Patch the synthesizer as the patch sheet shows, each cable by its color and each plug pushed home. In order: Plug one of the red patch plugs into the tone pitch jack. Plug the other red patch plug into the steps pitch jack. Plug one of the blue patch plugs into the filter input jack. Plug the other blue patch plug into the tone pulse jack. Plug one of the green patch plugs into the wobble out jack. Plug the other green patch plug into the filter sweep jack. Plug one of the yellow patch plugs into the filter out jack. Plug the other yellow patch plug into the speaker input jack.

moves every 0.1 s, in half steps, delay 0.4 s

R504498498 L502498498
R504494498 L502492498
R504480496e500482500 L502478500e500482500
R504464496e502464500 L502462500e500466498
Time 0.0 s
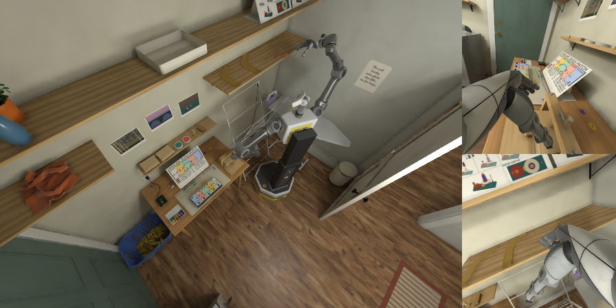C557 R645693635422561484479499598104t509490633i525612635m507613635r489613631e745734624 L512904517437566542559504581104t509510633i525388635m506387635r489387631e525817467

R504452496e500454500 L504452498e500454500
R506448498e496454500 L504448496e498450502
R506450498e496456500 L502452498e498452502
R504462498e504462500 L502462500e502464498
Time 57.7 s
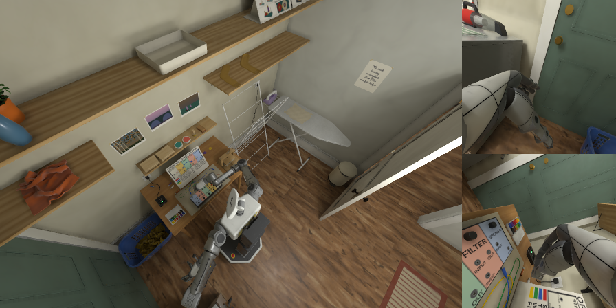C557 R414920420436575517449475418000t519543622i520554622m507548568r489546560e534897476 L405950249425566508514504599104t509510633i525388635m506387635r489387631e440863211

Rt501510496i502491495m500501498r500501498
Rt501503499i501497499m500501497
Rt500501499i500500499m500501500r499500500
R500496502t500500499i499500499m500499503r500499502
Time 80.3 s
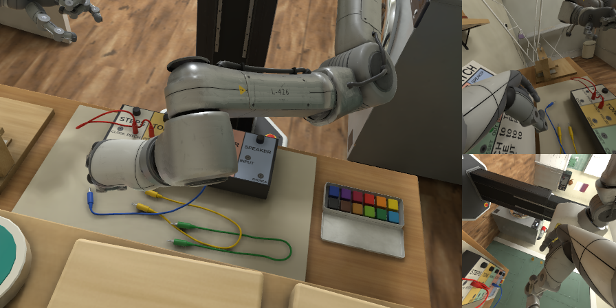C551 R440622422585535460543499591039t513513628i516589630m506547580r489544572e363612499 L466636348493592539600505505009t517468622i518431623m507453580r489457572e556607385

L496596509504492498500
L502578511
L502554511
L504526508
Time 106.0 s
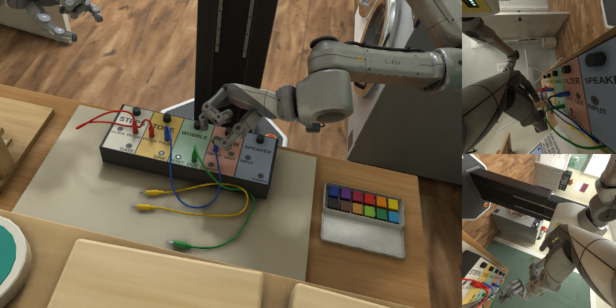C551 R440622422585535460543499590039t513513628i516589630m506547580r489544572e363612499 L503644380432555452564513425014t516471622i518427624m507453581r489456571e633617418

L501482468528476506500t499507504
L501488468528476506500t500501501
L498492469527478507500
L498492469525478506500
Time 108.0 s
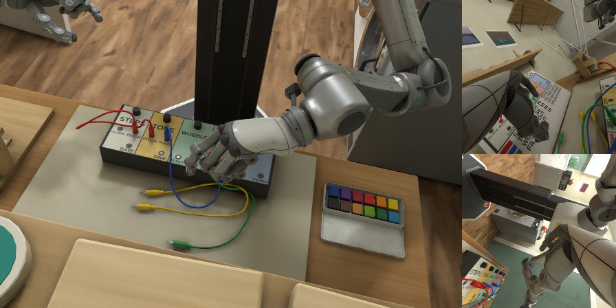C551 R440622422585535460543500590039t513513628i516589630m506547580r489544572e363612499 L504636348448583479574556538039t513488629i516411630m507453581r489456572e611639420

L501522478528476506500t501492498i501510499
L501524481525476506500i501511500
L502528484526478504500t501497500i501506500
L502530487526478504500t501497500i501505500
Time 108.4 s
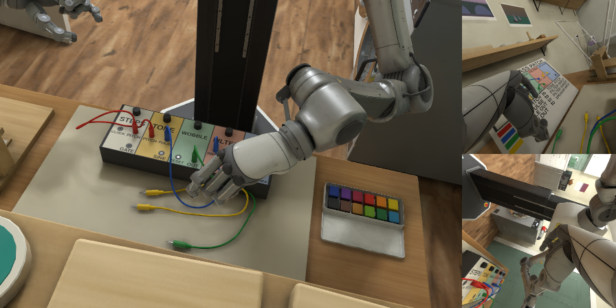C551 R440622422585535460543499590039t513513628i516589630m506547580r489544572e363612499 L504638343447584486564550558031t514482624i516417625m507453581r489456572e606643420

L501532488527476507500t501495500
L501534491527476507500
L500534493526478504500t501495500
L499536492526478504500t500498500i500503499m500500499r500500499
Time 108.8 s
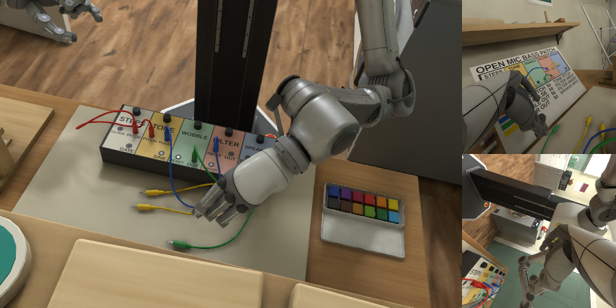C551 R440622422585535460543499590039t513513628i516589630m506547580r489544572e363612499 L504645338445583497549536579017t516474622i518429624m507453581r489456572e597648421

L498538493526478504500t500496499i500505498m500500497r500500498
L496538495526478504500t500499500i499499500m499500500r500501500
L494536498524480505500i500498501m500500501r500500501
L492536501518486503500r500500501
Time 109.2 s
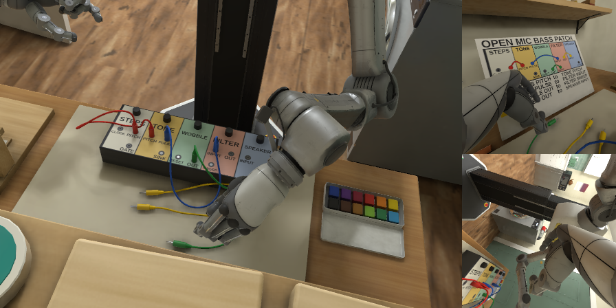C551 R440622422585535460543499590039t513513628i516589630m506547580r489544572e363612499 L504653336441581504533520592011t516469622i518431624m507453581r489456571e590652424

L492534501509492501500i500499500
L496520502
L500506503500498500500
hold
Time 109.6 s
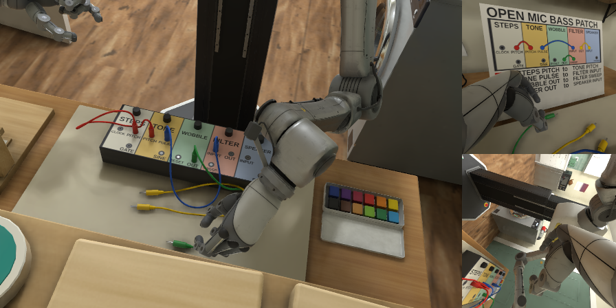C551 R440622422585535460543499590039t513513628i516589630m506547580r489544572e363612499 L502661335437577510518502598009t517467622i518432624m507453580r489457571e583655426

L502498501
hold
hold
hold
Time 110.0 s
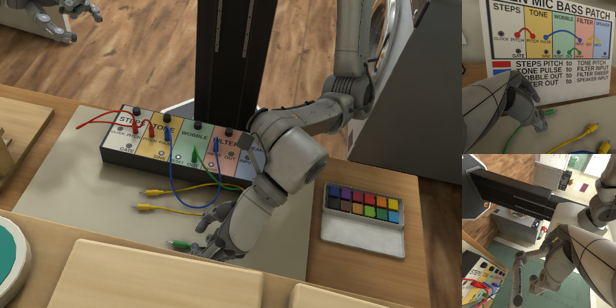C551 R440622422585535460543499591039t513513628i516589630m506547580r489544572e363612499 L501665335436576510515500599009t517468622i518431624m507453580r489457571e582656427

L502498501
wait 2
L491508506t499504500i499496500
L480516510t499505500i499495500
L476520512498500499500
L480520510
L488520506
L494518505500498500500
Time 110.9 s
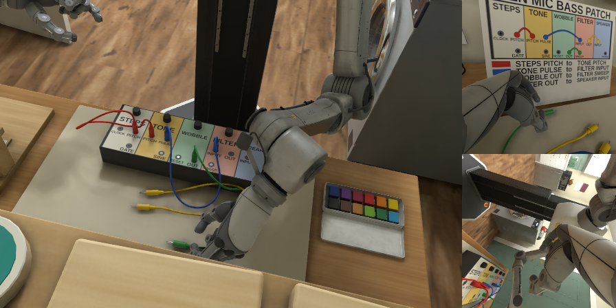C551 R440622422585535460543499590039t513513628i516589630m506547580r489544572e363612499 L499666336436576510515500599012t516469622i518429624m507453580r489457571e580656428

L498514503
L499510502500500500500
hold
L502500501
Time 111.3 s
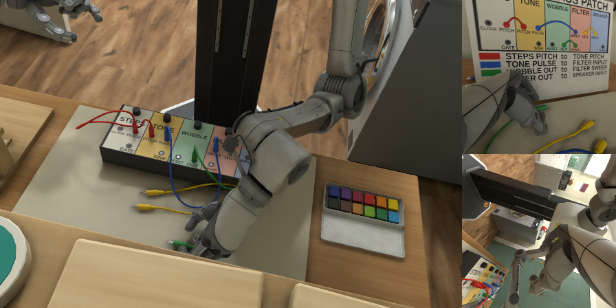C551 R440622422585535460543499590039t513513628i516589630m506547580r489544572e363612499 L495671337437577510515500599017t516472622i517426624m507453580r489457571e577658430

Lt500498500i500502500
hold
Lt500494499i501506498m500500498r500500498
Lt500499500i500501500m499500500r499500500
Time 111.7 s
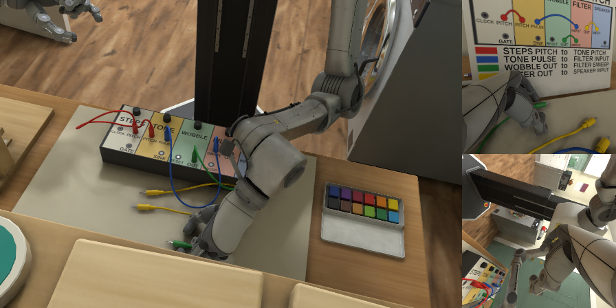C551 R440622422585535460543499590039t513513628i516589630m506547580r489544572e363612499 L495673337437577510515500599017t516472622i517426624m507453580r489457571e577658430

Lt500495499i500504499m500500499r500500499
L503500502t500499500i500500501m500500501r500500501
L503502502i500501500
Lt500495499i501505498m500500499r500500499
L502500501t500498500i500502500m500500501r500500501
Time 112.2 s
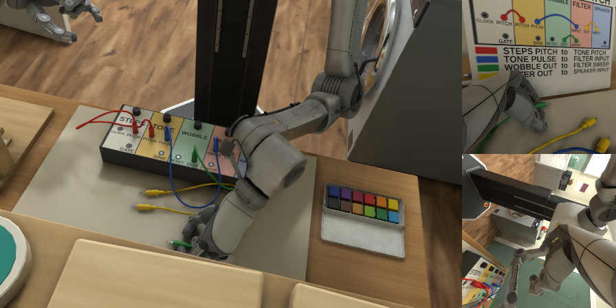C551 R440622422585535460543499590039t513513628i516589630m506547580r489544572e363612499 L495673337437577510515500599011t517468622i518430623m507453579r489457571e577658430

Lt500496501i500503501
Lt500497501i500502502r500500501
L502496501t501496501i501504501
Lt501495500i501505500
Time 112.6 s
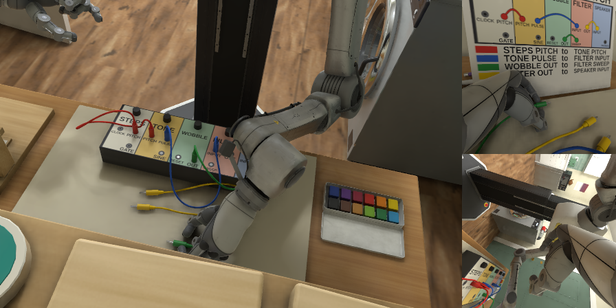C551 R440622422585535460543499590039t513513628i516589630m506547580r489544572e363612499 L495674338437577510515500599005t517464621i519434622m507453579r489457570e577658430

Lt501495500i501506500
Lt501495500i500503500
Lt500496498i500504497m500500499r500500499
L502490501t501492496i501509494m500500497r500500497
